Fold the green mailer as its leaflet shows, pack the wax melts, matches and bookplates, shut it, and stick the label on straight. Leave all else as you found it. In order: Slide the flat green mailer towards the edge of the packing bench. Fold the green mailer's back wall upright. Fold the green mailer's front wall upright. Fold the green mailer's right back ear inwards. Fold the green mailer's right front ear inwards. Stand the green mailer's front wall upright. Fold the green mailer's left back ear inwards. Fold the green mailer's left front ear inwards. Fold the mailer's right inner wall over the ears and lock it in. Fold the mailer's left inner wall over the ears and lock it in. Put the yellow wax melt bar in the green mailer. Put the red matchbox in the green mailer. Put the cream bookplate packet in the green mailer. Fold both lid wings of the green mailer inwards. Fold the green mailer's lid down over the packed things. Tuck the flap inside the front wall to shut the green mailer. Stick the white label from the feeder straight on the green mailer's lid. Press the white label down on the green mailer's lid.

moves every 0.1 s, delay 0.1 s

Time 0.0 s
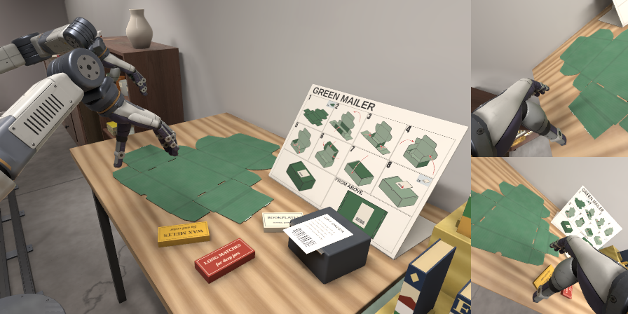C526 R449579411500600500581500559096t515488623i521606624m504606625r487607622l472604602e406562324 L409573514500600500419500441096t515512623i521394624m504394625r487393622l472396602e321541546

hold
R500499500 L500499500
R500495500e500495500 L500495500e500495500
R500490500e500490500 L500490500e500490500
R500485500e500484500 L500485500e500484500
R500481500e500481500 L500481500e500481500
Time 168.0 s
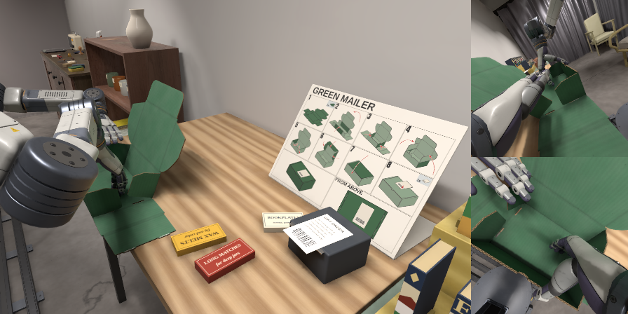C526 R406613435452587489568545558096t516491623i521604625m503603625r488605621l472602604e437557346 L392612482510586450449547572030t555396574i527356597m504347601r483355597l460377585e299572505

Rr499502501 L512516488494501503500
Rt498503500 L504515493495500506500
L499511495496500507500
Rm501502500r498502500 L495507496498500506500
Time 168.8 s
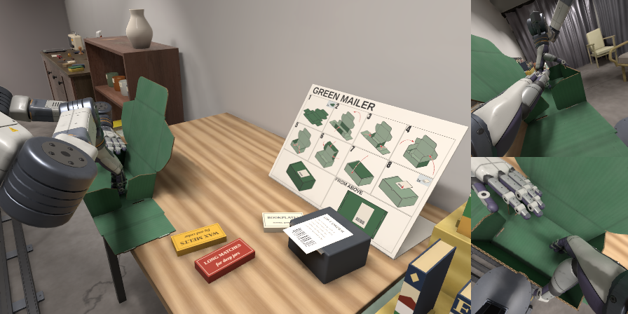C526 R406613435452587489568544558096t515492623i521604625m504604626r488606622l472602604e437557346 L393618475504581441447552567030t555396574i527356597m504347601r483355597l461374581e307576500

L490509495500500502500
Rm500502499 L491510495l498503503
L493510496499500503500l498503503e493500501
Rr498500500 L495509497l497502501e496499501
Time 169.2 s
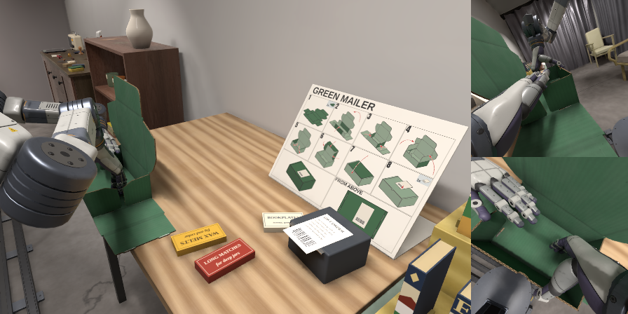C526 R406613435452587489568544558096t515492623i521604625m504604625r488606621l472602604e437557346 L390618472506581442448552568030t555396574i527356597m504347601r483355597l461376585e302577499

L497508499l497502500
Ll497501500
R499508498 L498508500l498501499
Rr498499501 Ll498501499
Rm500501501 Ll498500498
Ll498499497
Ll498499496
Ll498498496
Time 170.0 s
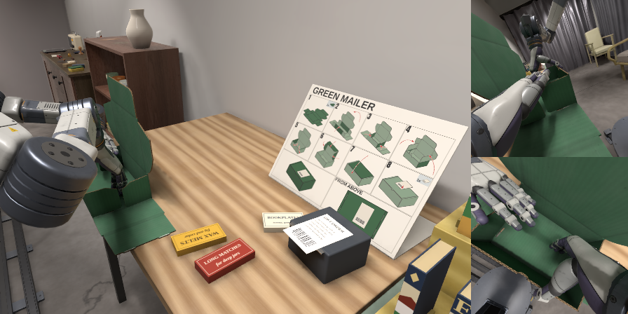C526 R406613435452587489568544559096t515492623i521604625m504604625r488605621l472602604e437557346 L389619472506581442449552568030t555396574i527356597m504347601r483355597l459376584e301577500

Rr498499501 Ll499499496
Ll499499496
Rt499502500 Ll499499496
Ll499499496
Rm501502500 Ll498499495
Ll498499495
Rt499501501
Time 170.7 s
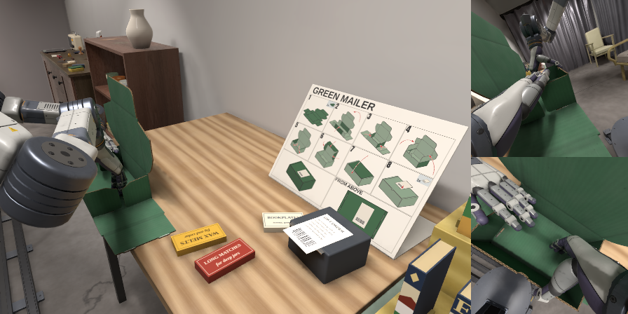C526 R406613435453587489568544559096t515493622i521604625m504604626r487605622l472602604e437557346 L388619472505581442448552568030t555396574i527356597m504347601r483355597l459372578e300577499

Ll500501499
Ll500502502
Ll500502504
Ll500502504
Rm501503499 Ll500502505
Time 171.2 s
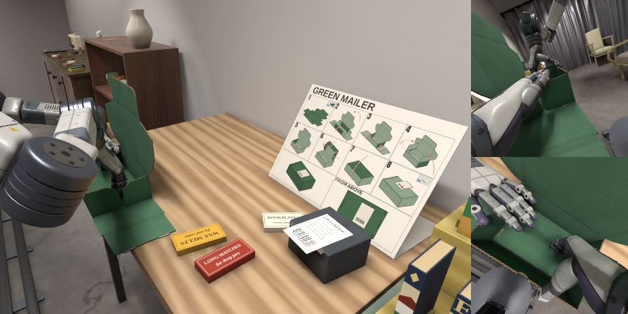C526 R406613435452587489568544559096t515491623i521604625m504604626r488605622l472602604e437557346 L388620472504581441447552568030t555396574i527356597m504347601r483355597l459373576e301577499

Ll500502505
Rt499503500m500503499 Ll500502505
Ll500503504
Rm499501500
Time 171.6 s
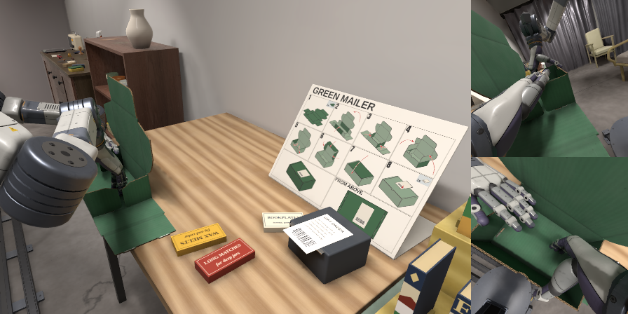C526 R406613435452587489568544559096t515491623i521604625m505606625r487605622l472602604e437557346 L388619472504581441448552568030t555396574i527356597m504347601r483355597l459374580e301577499

Ll500502503
Ll500502503
Rm499500501 Ll500503504
Ll499503504
Ll499503504
Ll499503505
L500506501500500501500l499504505
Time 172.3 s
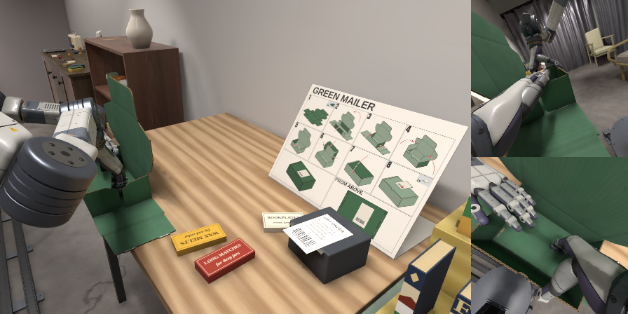C526 R406613435453587489568544559096t515492623i521604625m504605625r487605622l472602604e437557346 L388619472505581442448552568030t555396574i527356597m504347601r483355597l460376583e301577499

Rm499500500 L502507501502500499500l499505505
L503509502503499497500l499503503
Rm499499500r499500500 L504508502503499496500l499503503
L504507502503499495500
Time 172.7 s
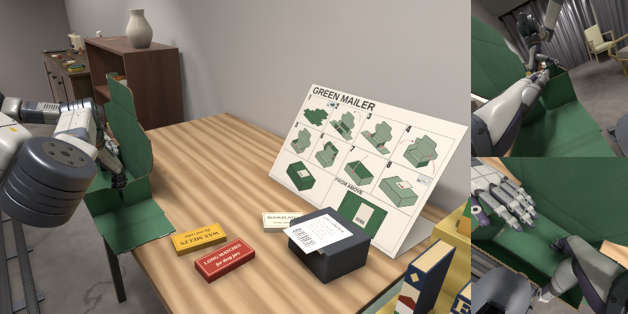C526 R406613435453587489568544559096t515492623i521604625m504605625r487605622l472602604e437557345 L390620472510583445451552569030t555396574i527356597m504347601r483355597l460378586e300577499

L504507502503499495500l499502502
L504506502502499496500
L503505502502500498500t499500500l499500500
L502505501501500499500l500499500
